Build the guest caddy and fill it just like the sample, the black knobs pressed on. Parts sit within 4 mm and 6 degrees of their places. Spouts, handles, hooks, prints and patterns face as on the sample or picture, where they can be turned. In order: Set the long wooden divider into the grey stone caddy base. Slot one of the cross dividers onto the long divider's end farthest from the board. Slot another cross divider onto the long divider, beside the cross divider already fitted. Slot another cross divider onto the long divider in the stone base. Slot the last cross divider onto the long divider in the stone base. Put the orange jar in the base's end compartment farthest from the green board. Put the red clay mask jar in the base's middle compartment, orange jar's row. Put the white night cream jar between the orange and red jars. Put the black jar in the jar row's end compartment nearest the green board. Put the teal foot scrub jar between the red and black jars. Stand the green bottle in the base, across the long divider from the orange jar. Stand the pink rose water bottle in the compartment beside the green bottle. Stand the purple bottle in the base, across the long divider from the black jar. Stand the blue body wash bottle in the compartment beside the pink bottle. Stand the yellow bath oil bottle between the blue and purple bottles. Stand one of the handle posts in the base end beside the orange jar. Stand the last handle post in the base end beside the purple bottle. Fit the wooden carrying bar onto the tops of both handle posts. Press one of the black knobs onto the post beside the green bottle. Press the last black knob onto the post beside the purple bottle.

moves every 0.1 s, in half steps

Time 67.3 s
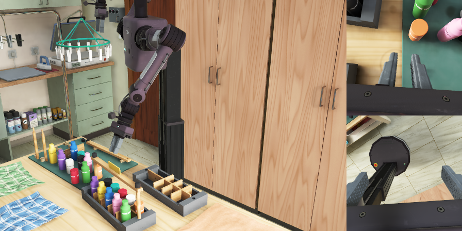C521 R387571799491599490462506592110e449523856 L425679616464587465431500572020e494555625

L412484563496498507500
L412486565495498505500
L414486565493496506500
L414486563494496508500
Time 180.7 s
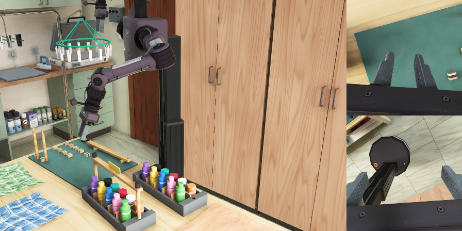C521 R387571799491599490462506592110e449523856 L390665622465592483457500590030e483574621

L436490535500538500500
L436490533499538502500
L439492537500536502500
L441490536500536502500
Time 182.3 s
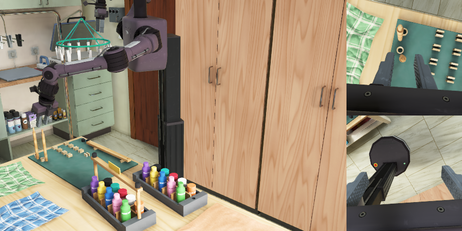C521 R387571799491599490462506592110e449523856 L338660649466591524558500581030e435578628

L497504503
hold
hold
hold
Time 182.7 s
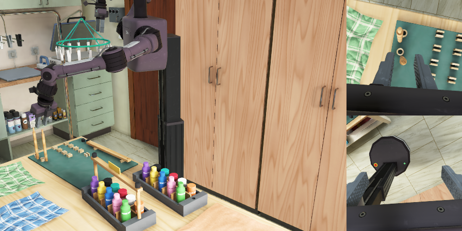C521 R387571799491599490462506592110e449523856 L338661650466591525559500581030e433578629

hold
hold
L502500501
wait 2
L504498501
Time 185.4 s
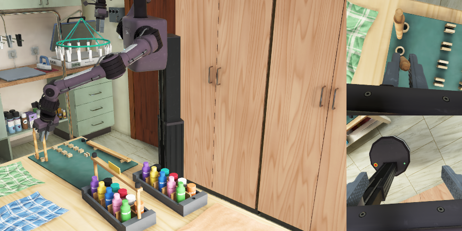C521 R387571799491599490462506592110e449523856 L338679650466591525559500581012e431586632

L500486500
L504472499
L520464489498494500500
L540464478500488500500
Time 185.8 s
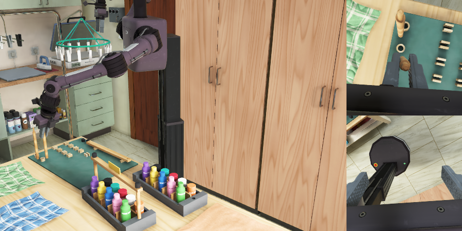C521 R387571799491599490462506592110e449523856 L340673648465591523557500582012e434584630

L564466465500480500500
L581472452500472500500
L590478446502468500500
L592482446502468500500
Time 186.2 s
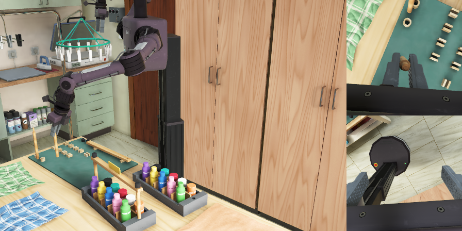C521 R387571799491599490462506592110e449523856 L358668637461591516538500593012e453581622

L590484446500470500500
L589484449500470500500
L591484448500468500500
L591482448500468500500
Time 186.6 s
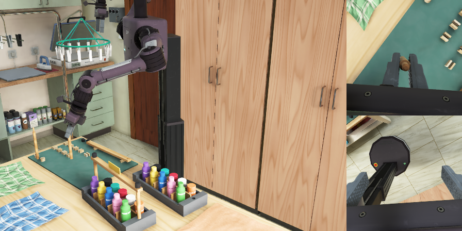C521 R387571799491599490462506592110e449523856 L378664625458591506514500599012e475576620

L593482448500468500500
L592482446500468500500
L592482446500470500500
L593482448500470500500
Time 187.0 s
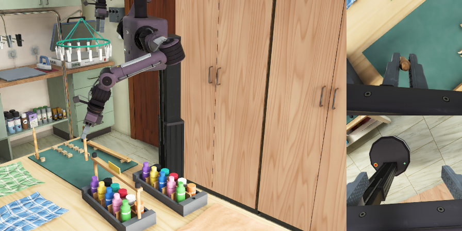C521 R387571798491599490462506592110e449523856 L398660613458591496490500600012e494569623

L591482448500468500500
L593484448500468498500e567478532
L593484448500468498500
L591482448500468500500
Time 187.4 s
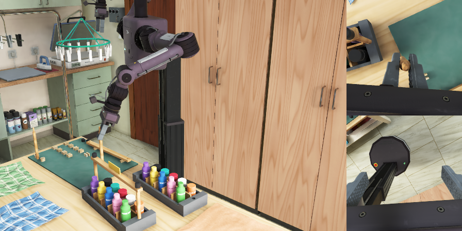C521 R387571798491599490462506592110e448523856 L418657601461591486466500594012e509563631

L593482450500468500500
L593482448500468500500
L593482448500470500500
L593482450500470500500e540490538
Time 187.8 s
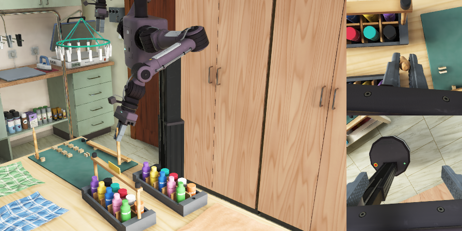C521 R387571798491599490462506592110e448523856 L439653589465591477445500583012e519558639

L595482449500468500500
L595482447498468499500
L595482449498468499500
L593482450500468500500
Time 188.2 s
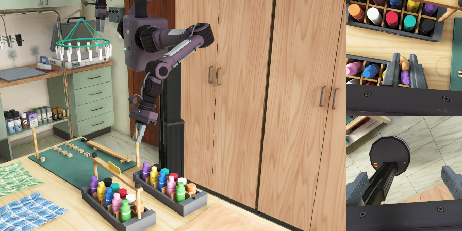C521 R387571798491599490462506592110e448523856 L462649575472591468424500565012e527555648

L593482448500468500500e515496521
L593480448500468500500e512504516
L593480450500468500500
L595482449500468498500
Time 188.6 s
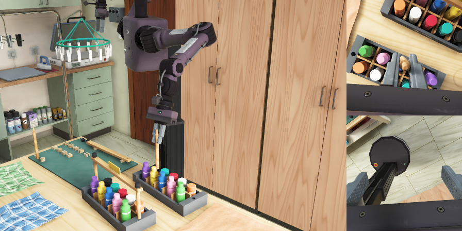C521 R387571798491599490462506592110e448523856 L480646565480591463412500547012e529555651

L595482449498468499500
L593484450498468500500
L594496452500468500500e493510487
L590512453500470498500e490518482
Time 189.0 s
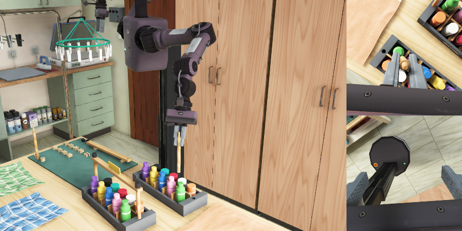C521 R387571799491599490462506592110e448523856 L501645553489591460403500524012e528555650

L577542460500474498500e483526473
L558566468500480500500
L535572482498488500500
L517566492498494499500
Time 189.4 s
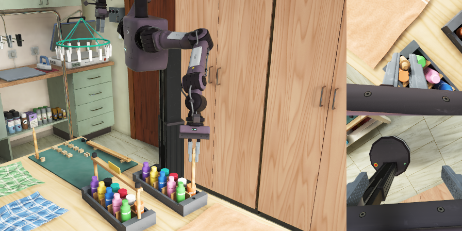C521 R387571798491599490462506592110e448523856 L513661546495591458401500511012e523563643

L504550501
L501532504
L501514504
hold
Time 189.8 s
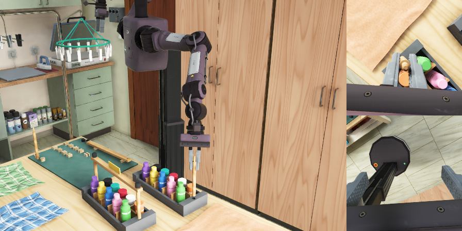C521 R387571799491599490462506592110e448523856 L513665547496591458401500511012e522564641

L499498502
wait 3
L499496502
L497496503
hold
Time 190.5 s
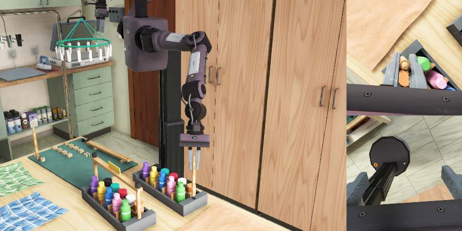C521 R387571799491599490462506592110e448523856 L513665547495591458401500511012e522564641

hold
L501498504
hold
L501504504
L503512503
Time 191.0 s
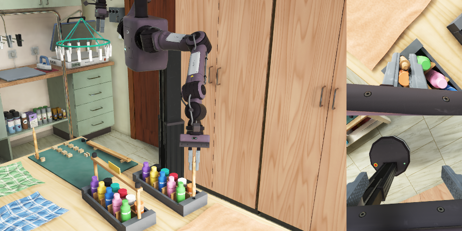C521 R387571799491599490462506592110e448523856 L513666547496591458401500511012e522564641

L500518502
L500522502
L500524502e496518493
L501530504
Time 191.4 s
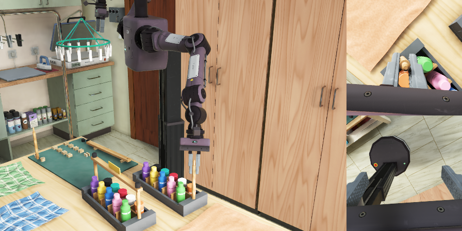C521 R387571799491599490462506592110e448523856 L513670547495590457401500511012e521567640

L501540504
L500548502
L502558500
L501560498
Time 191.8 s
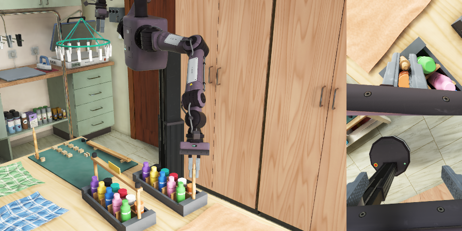C521 R387571800491599489462507592110e448523856 L513675547495590456401500511012e520569639

L501550498
L500534500
L500526502
hold
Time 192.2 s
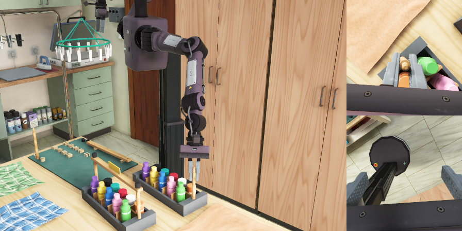C521 R387571800491599489462507592110e448523856 L513677547495590457401500511012e518571637

hold
L500520502
L500512502
L500504500
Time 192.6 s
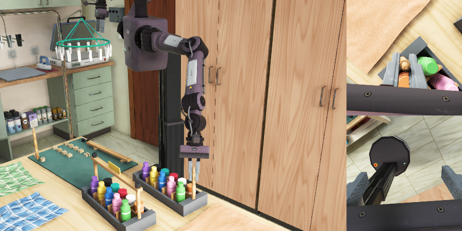C521 R387571799491599490462506592110e448523856 L513677547496590457401501511012e519570638

L500498502504500501517
L500496502
hold
hold
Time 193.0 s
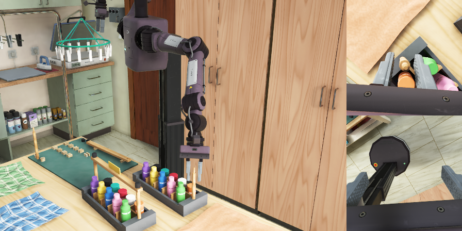C521 R387571798491599490462506592110e448523856 L513677547495591458401500511029e519570638

hold
hold
hold
hold
hold
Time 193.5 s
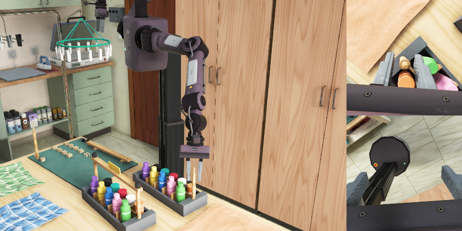C521 R387571798491599490462506592110e448523856 L513677547495591458401500511029e519570638

hold
L501484504
L501470504
L501456504
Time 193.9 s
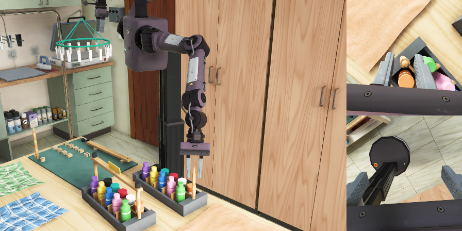C521 R387571798491599490462506592110e448523856 L513672547495591458401500511029e520568639

L499446502
L500440502e516480517
L493440506498502500500e517482519
L471448517498510500500e520478524
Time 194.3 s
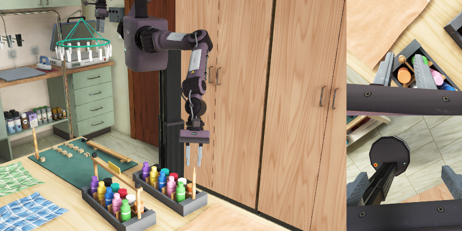C521 R387571799491599490462506592110e449523856 L512660548495590458401500513029e524563643

L444458532498518500500e520482524
L420472543498524500500
L405486553498528500500
L400494556496530501500
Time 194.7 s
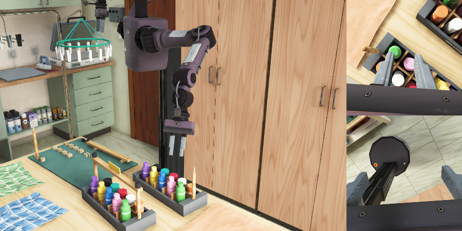C521 R387571799491599490462506592110e448523856 L494655557486590458405500531029e528559648

L400498556497532503500e509498512
L402500556497532503500e503504503
L400500554497532503500e500500500
L400500556499532502500e494500493
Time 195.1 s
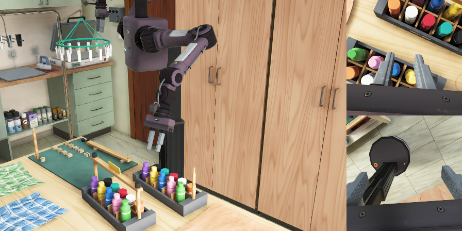C521 R387571799491599490462506592110e448523856 L472655569475588460415500553029e529558650

L400500558499530502500e491504488
L400500558499530502500e488502484
L402500557497532503500e485504481
L402500557497532503500e482508477
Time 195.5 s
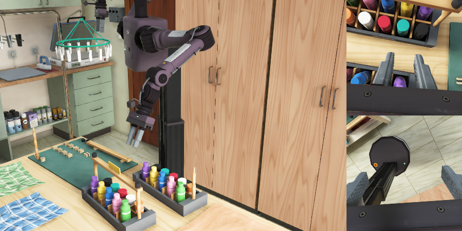C521 R387571799491599490462506592110e448523856 L447655583464587467433500574029e525559645

L402498557499530502500e477510472
L400498558499532502500e472514469
L402498557499532502500
L403500559499530502500
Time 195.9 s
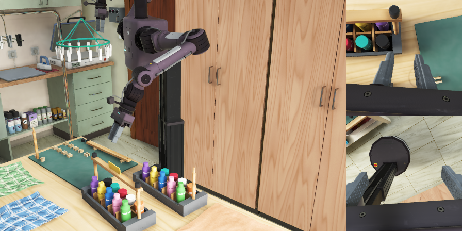C521 R387571798491599490462506592110e449523855 L428655594456586474450500586029e520561640

L403500559499530504500
L403500559499532504500
L403498559499532504500
L403498561499530504500
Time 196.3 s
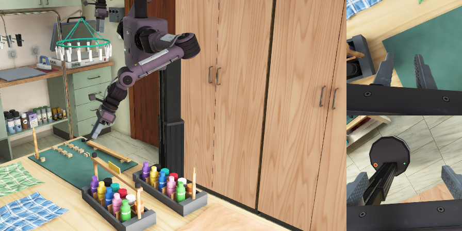C521 R387571798491599490462506592110e449523855 L406656607449585485471500596029e510564631

L405498561499530504500
L405498559499532504500
L405498559499532502500
L405498561499530504500
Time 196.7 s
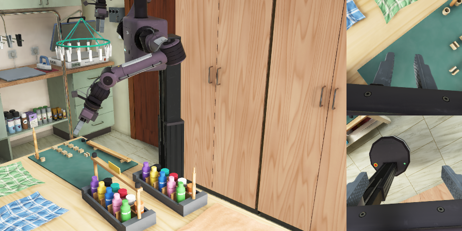C521 R387571798491599490462506592110e449523855 L384656619445583497495500600029e495570624

L407498560501530504500e416518476
L407498559501532504500e412516481
L405496559499532504500e407512487
L407500560499530504500e404514493
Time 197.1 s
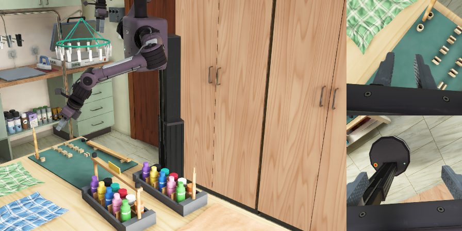C521 R387571799491599490462506592110e449523856 L363656632444582511519500598029e475573620

L407498560501530504500e406518501
L407498560501530504500e403516508
L407498560501530504500
L409500558501530504500
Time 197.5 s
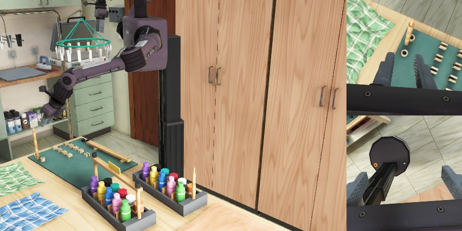C521 R387571799491599490462506592110e449523856 L342657645446580525541500591029e454576621

L413500557501530504500
L423504551501526504500
L438508541500522502500
L461514527500514502500
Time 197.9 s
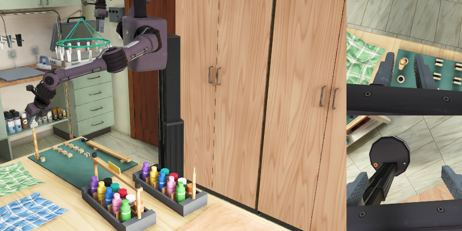C521 R387571799491599490462506592110e449523856 L326658655450579535558500582029e434579629

L483516514500506502500
L497510505500502500500
hold
L504498499
